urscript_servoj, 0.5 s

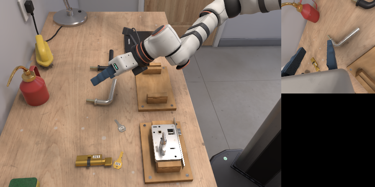R joints -14 63 93 15 -57 -70, 422 -579 120, 43 -59 -68, -89 -18 -41, 78. Torso joints 879. Camera 788 -169 616, -54 -42 -73, -65 76 4
servoj([-0.2480, 1.0969, 1.6182, 0.2655, -0.9885, -1.2243])
rq_move(47)
set_torso([0.879])

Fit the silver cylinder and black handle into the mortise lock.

servoj([-0.4891, 1.3112, 1.2172, 0.6857, -0.4427, -1.9478])
